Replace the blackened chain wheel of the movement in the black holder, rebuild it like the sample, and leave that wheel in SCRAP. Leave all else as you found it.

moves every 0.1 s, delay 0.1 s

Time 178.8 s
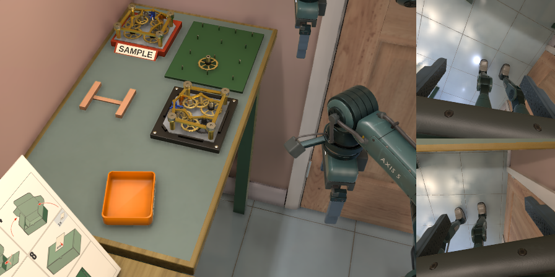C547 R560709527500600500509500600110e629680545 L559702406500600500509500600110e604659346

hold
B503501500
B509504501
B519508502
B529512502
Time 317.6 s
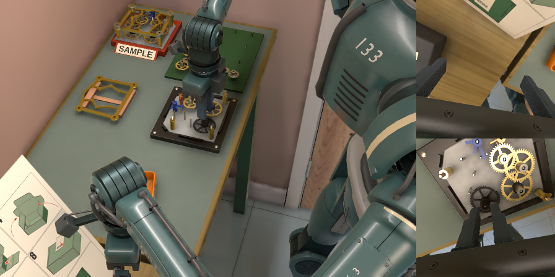C547 R500721475500600500548500588018e533634536 L472702368500600500504500600110e520659311

R499512501
R500507501
R500504500
hold
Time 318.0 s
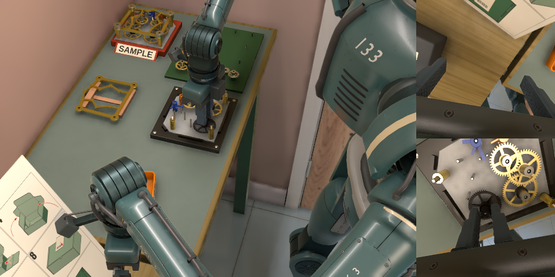C547 R500725475500600500548500588018e532636535 L472702368500600500504500600110e520659311

R500501500
R500501500500500500482
R500500500
hold
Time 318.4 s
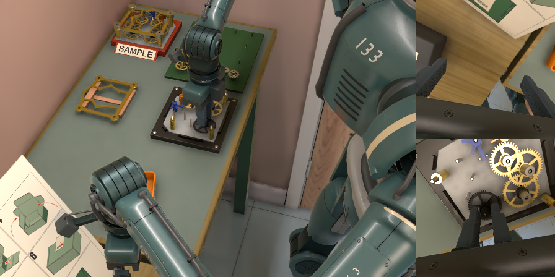C547 R500725475500600500548500588011e532636535 L472702368500600500504500600110e520659311

hold
hold
R500496500
R500492500
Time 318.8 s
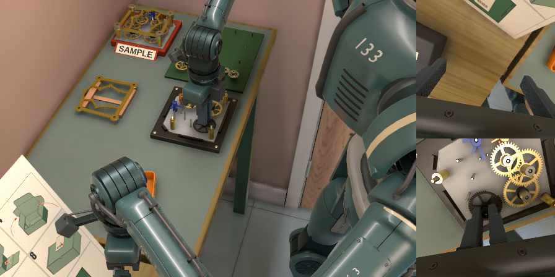C547 R500725475500600500548500588010e532636535 L472702368500600500504500600110e520659311

R500486500
R500482500
R500479500e503489503
R499479499e501489501
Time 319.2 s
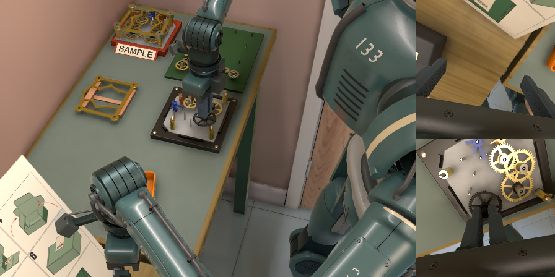C547 R500717475500600500548500588010e533633537 L472702368500600500504500600110e520659311

R493482491e493490496
R486487481
R478492470
R473495462
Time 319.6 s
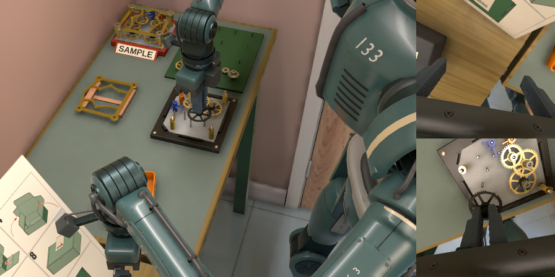C547 R496712470500600500548500588010e530630534 L472702368500600500504500600110e520659311

R471498458
R470500458
R470503458
R471504458500500501500e474503456
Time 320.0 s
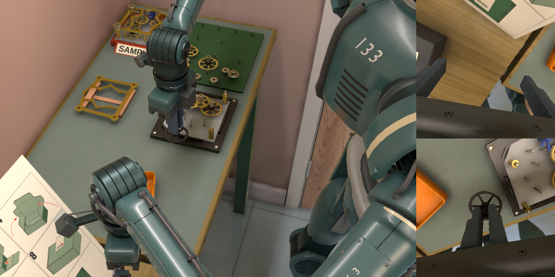C547 R481711450500600500548500588010e512633515 L472702368500600500504500600110e520659311

R471505458
R470507458
R472511460
R475513464
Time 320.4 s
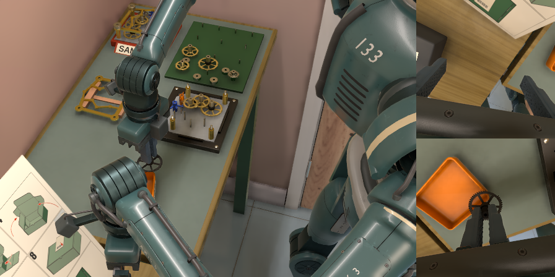C547 R469714432500600500548500588010e504636495 L472702368500600500504500600110e520659311

R482515474
R489515485
R495510494
R498504499
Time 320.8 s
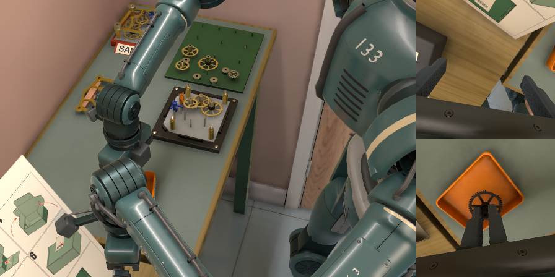C547 R463720424500600500548500588010e502641485 L472702368500600500504500600110e520659311

hold
hold
hold
hold
R500508500
